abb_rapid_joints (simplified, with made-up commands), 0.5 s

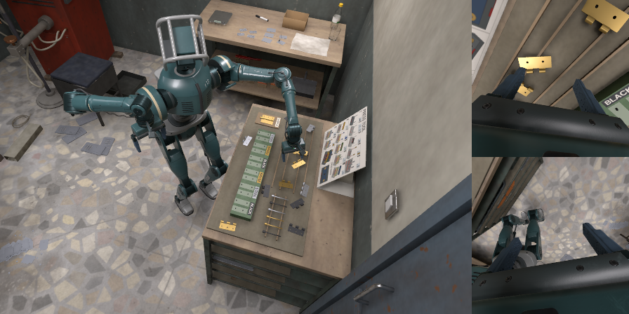R joints 19 118 16 126 -47 100 -141, 257 -328 350, 0 0 -100, 0 -100 0, 110. L joints 101 38 -117 77 -87 71 8, 575 283 89, 12 12 -99, -49 -86 -16, 87. Torso joints 418. Base. Camera 1074 -604 1317, -44 42 -79, 64 77 5
T_ROB_R: MoveAbsJ [18.8,118.0,15.8,125.6,-46.8,100.2,-141.1], v10, fine, tool0;
T_ROB_R: g_MoveTo 110.0;
T_ROB_L: MoveAbsJ [100.7,38.1,-117.1,76.8,-86.6,70.7,8.0], v10, fine, tool0;
T_ROB_L: g_MoveTo 87.0;
Set_torso [417.7];
Set_base [0.0,0.0,0.0];

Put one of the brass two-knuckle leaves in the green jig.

T_ROB_L: MoveAbsJ [95.7,37.1,-117.3,68.3,-87.6,66.3,17.2], v150, fine, tool0;
